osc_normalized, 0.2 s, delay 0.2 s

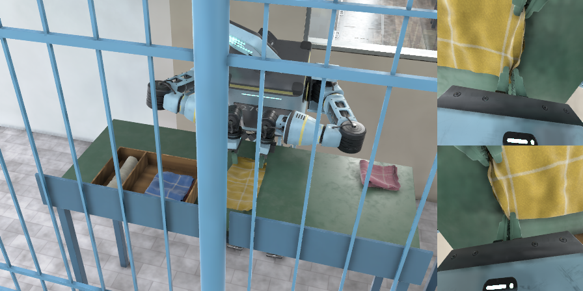R 393 -54 29, 0 8 -100, 100 0 0, 3. L 389 52 28, 0 -8 -100, -100 0 0, 8. Base. Camera 1873 289 1170, -79 -22 -58, -27 96 0

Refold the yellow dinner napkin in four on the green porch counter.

[0.000, 0.000, 0.000, 0.000, 0.000, 0.000, 1.00, -0.026, -0.003, 0.006, 0.000, 0.000, 0.000, 0.47, 0.000, 0.000, 0.000]
